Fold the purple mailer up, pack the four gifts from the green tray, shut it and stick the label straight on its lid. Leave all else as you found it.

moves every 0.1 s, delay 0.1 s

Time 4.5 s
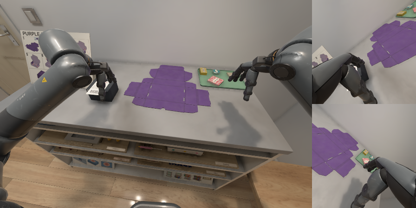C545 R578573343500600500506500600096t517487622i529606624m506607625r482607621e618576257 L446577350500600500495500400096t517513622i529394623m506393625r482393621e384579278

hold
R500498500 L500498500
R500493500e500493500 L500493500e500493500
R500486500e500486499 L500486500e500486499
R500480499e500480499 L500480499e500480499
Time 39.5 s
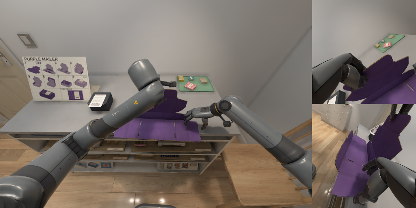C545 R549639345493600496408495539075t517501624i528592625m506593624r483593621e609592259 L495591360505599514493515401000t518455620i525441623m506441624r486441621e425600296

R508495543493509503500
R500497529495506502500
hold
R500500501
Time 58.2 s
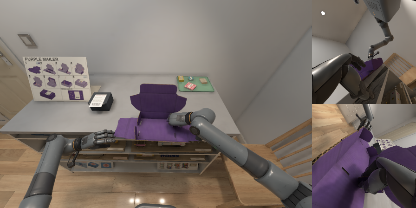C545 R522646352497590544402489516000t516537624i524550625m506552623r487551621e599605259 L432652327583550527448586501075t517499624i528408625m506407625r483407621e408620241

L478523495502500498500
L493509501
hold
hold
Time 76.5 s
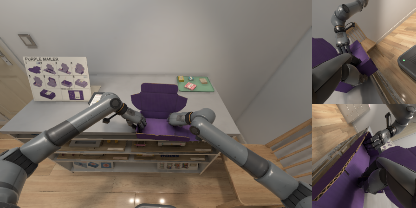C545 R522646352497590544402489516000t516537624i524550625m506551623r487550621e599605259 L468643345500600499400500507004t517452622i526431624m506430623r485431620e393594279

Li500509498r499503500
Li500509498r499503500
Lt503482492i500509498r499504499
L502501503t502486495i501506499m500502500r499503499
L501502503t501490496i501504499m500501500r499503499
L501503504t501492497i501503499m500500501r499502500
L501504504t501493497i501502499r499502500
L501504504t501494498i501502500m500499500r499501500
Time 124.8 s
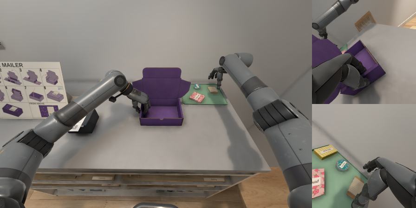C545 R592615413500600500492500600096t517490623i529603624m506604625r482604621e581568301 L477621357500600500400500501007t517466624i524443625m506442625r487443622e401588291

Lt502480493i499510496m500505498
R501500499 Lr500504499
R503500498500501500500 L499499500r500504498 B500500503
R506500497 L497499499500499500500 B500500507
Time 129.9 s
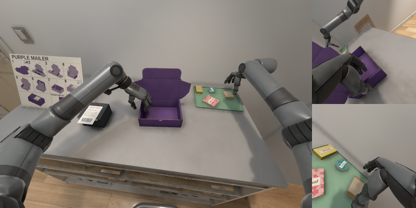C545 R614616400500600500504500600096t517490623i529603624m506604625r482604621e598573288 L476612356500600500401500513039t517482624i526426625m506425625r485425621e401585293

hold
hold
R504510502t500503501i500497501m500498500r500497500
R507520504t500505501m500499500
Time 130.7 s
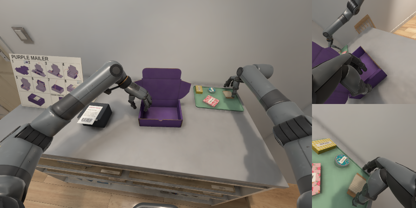C546 R616625402500600500504500600087t517497624i528599626m506602625r483601621e594574291 L476612356500600500401500513040t517482624i526426625m506425625r485425621e401585293

R500509500
hold
R500500500
hold
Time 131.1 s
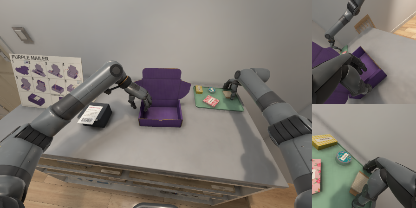C546 R616629402500600500504500600091t516493623i529601625m506601625r483601621e592575292 L476612356500600500401500513040t517482624i526426625m506425625r485425621e401585293

hold
R500502499
R500505500
R500506500
R500505500
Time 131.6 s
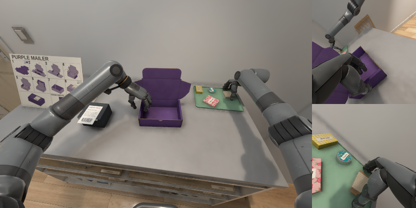C545 R617630402500600500504500600091t516493623i529601625m506601625r483601621e592575292 L476612356500600500401500513040t517482624i526426625m506425625r485425621e401585293

R500506500
R500500500
hold
R500500500
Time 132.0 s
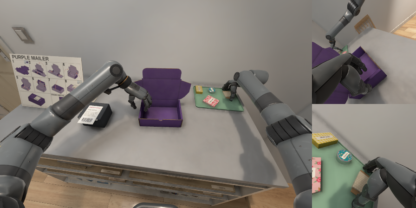C545 R617631402500600501504499600091t516493623i529601625m506601625r483601621e592575293 L476612356500600500401500513040t517482624i526426625m506425625r485425621e401585294

hold
hold
hold
R500499500
R500498500t500504500i500496500m500497500r500497500
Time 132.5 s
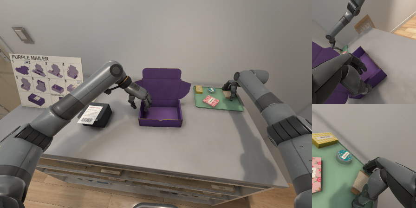C545 R616631402500600500504500600091t516493623i529601625m506601625r483601621e592575292 L476612356500600500401500513040t517482624i526426625m506425625r485425621e401585293

Rt500506500i499494500m500495500r500495500
Rm500495500r500495500
Rt500505500i500495500m500495500r500495500
R500500500t500506500i499495500m500495500r500495500
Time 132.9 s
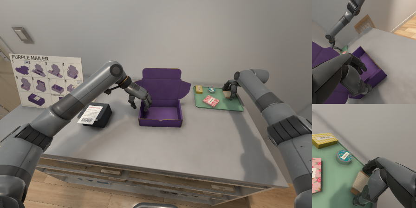C545 R616630402500600500504500600080t517499623i528595625m506596625r483596621e592575292 L476612356500600500401500513040t517482624i526426625m506425625r485425621e401585293

Rt500506500i499494500m500495500r500495500
Rt500506500i499495500m500495500r500495500
Rt500501500i500499500m500495500r500495500
Rt500507501i500497501m500499500r500495500
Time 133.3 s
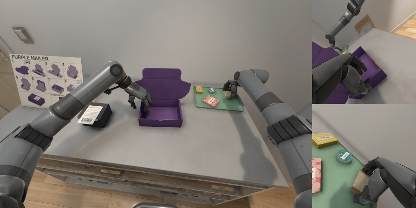C545 R616630402500600500504500600072t516502623i528590624m506591625r484590621e592575292 L476612356500600500401500513040t517482624i526426625m506425625r485425621e401585293

Rt501514501i500493501m500498500
Rt501519500i499490500m500497500
Rm500496500
Rt501515500i499491500
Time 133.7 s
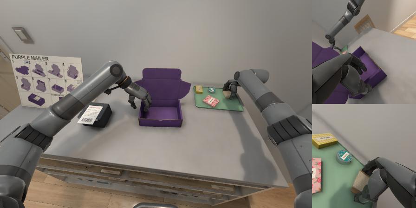C545 R616630402500600500504500600069t516505624i527590625m506591625r484586621e592575293 L476612356500600500401500513040t517482624i526426625m506425625r485425621e401585294

Rt501507500i500495500m500498499
Rt501505500i500495500m500495500r500495500
R501501501t501505500r501494500
Rt501507499i500494500
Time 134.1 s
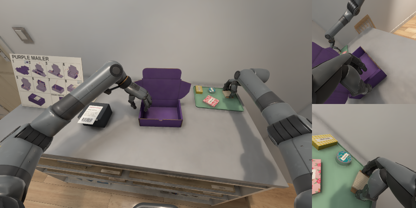C545 R616629402500600500504499600056t516513624i527584625m506587624r484583621e592575293 L476612356500600500401500513040t517482624i526426625m506425625r485425621e401585294

Rt501508499m500496500
Rt501509499i500494500
R500500500t501511499m500496499
Ri499493499m500495499
Rt501513499i499492499
hold
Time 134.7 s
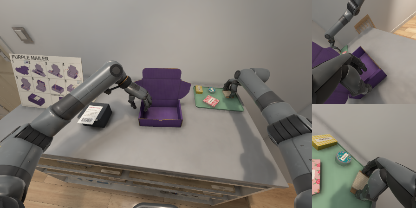C545 R616629402500600500504500600055t516513624i527583625m506587625r484580621e592574293 L476612356500600500401500513040t517482624i526426625m506425625r485425621e401585293

hold
Rt501509500i500495501m500497500r500503500
Rt501497501i500504501m500505500r499510501
Rt501487501i501511501m500512500r499515500
Rt500482500i502516500m500514500r499515499
Rt500481498i501515498r499512499
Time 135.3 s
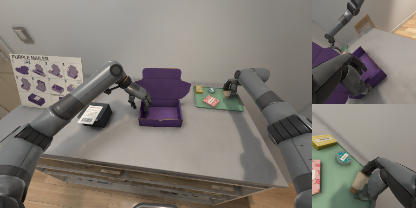C545 R616629402500600500504500600070t517505625i528591626m506595625r483592621e592574293 L476612356500600500401500513040t517482624i526426625m506425625r485425621e401585293

Rt500489498i501507498
Rt500496499i500502499m500501500r500503500
hold
R500495499
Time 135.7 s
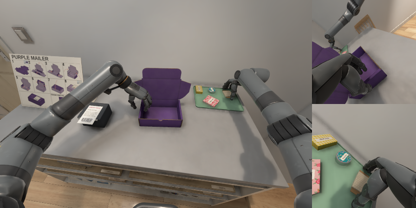C545 R616629402500600500504500600092t517492623i529601624m506601625r483601621e592574293 L476612356500600500401500513040t517482624i526426625m506425625r485425621e401585293

R500489499
R500478499
R500467499t500501500
R500470499
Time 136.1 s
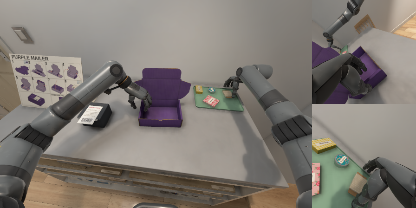C546 R616622402500600500504500600092t517492623i529601624m506601625r483601621e594574292 L476612356500600500401500513040t517482624i526426625m506425625r485425621e401585293

R500486500
hold
hold
hold
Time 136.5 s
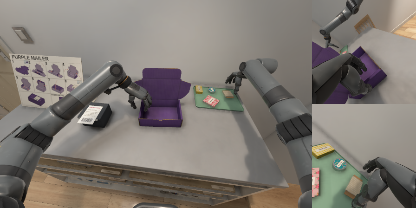C545 R617617402500600500504500600091t517493623i529601624m506601625r483601621e595571291 L476612356500600500401500513040t517482624i526426625m506425625r485425621e401585293

hold
R500498499
R499498498
R500498497
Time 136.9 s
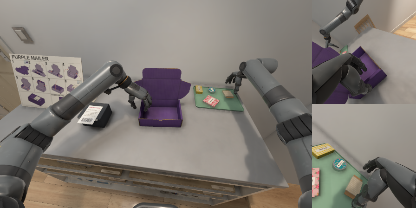C545 R616616402500600500504500600091t517493623i529601624m506601625r483601621e595571291 L476612356500600500401500513040t517482624i526426625m506425625r485425621e401585293

R500499497
hold
hold
hold
R500513501500498501500t500498500i500502501m500502500r500502500
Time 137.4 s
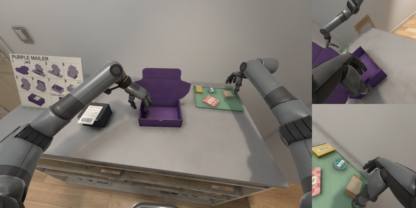C545 R616616401500600500504500600091t517493623i529601624m506601625r483601621e597572290 L476612356500600500401500513040t517482624i526426625m506425625r485425621e401585293

R500525502499496501500
R500527502m500501500
R499520501
R500511500
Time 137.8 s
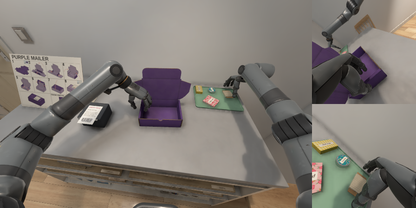C545 R616624402499600499500501600095t517491623i529602624m506603625r482603621e593573292 L476612356500600500401500513040t517482624i526426625m506425625r485425621e401585293

hold
hold
R500500500
hold
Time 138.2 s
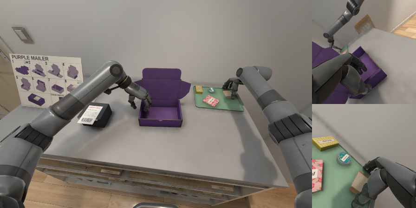C545 R616627402499600499500501600094t517491623i529602624m506603625r482603621e592574293 L476612356500600500401500513040t517482624i526426625m506425625r485425621e401585293

R500502499
R500504499
R500506500
R500506500
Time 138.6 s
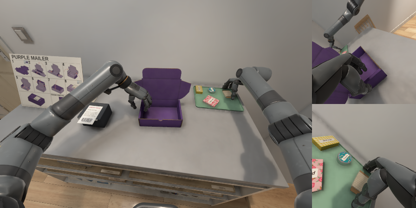C545 R616628401500600499500501600094t517491623i529602624m506603625r482603621e592574293 L476612356500600500401500513040t517482624i526426625m506425625r485425621e401585293

R499505500
R500506500
R500506500
R500505500
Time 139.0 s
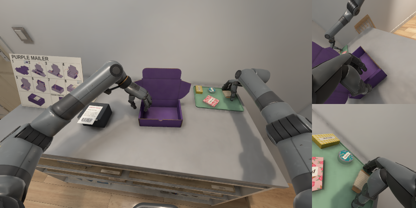C545 R616631401499600499500501600094t517491623i529602624m506603625r482603621e591574293 L476612356500600500401500513040t517482624i526426625m506425625r485425621e401585293

R500500499
R500499499
hold
hold
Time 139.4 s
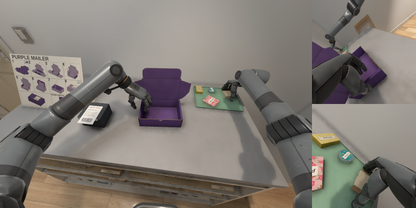C545 R616631402500600500500500600094t517491623i529602624m506603625r482603621e591575293 L476612356500600500401500513040t517482624i526426625m506425625r485425621e401585293

hold
hold
Rt500506501i499494501m500495500r501494500
R500499500
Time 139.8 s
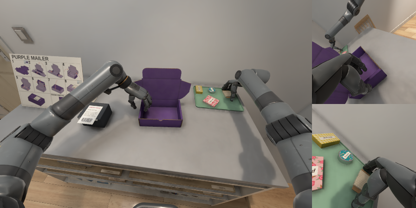C545 R616631401499600499500501600094t517491623i529602624m506602625r482602621e591575293 L476612356500600500401500513040t517482624i526426625m506425625r485425621e401585293

Rt500505500i500495500r500495500
Rt500503500i500497500m500495500r501494500
Rt500503500i500497500m500495500
Rt500503500i500496500m500495500r500495500
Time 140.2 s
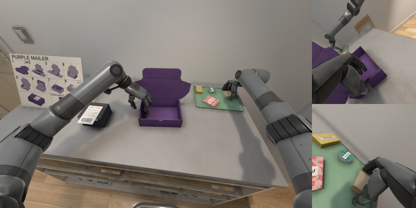C545 R616630401499600499500501600080t517498624i528595625m506596625r483594621e591575293 L476612356500600500401500513040t517482624i526426625m506425625r485425621e401585293

Rt500503500m500495500r500495500
Rt500503500i500497500m500495500r500495500
Rt500503500i500497500m500495500r500495500
Rt500498500i500497500m500501500r500495500
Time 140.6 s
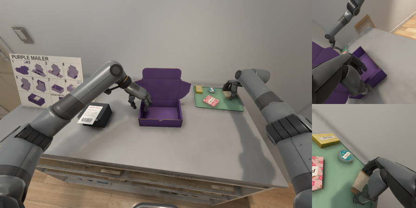C545 R616630401499600499500501600073t517501624i528591625m506591625r484588621e591575293 L476612356500600500401500513040t517482624i526426625m506425625r485425621e401585293

Ri500501500m500501500r500495500
Rt500506501i500499500m500498500r500500501
Rt500513500i500495500m500496499r500501500
Rt500518500i499492500m500494499r500502500
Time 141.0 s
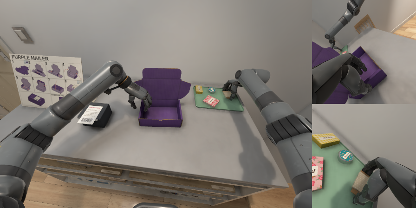C545 R616630401499600499500501600074t517500624i528591625m506591625r484584621e591575293 L476612356500600500401500513040t517482624i526426625m506425625r485425621e401585293

Rt500515500
Rt501515500i499491500m500493500r500499500
hold
hold
Rt501513500
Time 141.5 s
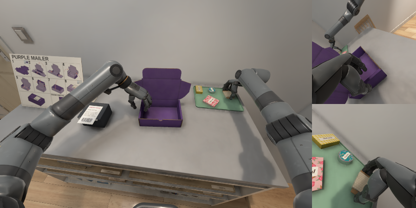C545 R616630402500600499500501600069t516504624i527589625m506589624r484584621e591574293 L476612356500600500401500513040t517482624i526426625m506425625r485425621e401585293

R500500500t501508500i500496500m500496500 L496493502500496500500
R500495500t501509500i500493500m500494500r500496500 L489479505500488500500
R500484499t501511500 L484469507500483500500
R498471498t500512499i499492500m500494499 L482466507500481500500
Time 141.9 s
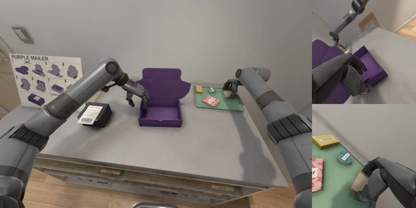C546 R616628401499600499500501600059t517509624i527585625m506586625r484582621e591574293 L472606357500600500400500502040t517482624i526426625m506425625r485425621e399583292

R488471492t500511498i499492499m500493499r500495500 L482466506500481500500
R473480483t500511498i499491499m500491499r501492500 L483467507500481500500
R464488476t500499500i500497500m500497500r500496500 L484469508500482500500
R474494482t500500501i500497501m500496501r500495500 L490481505500489500500
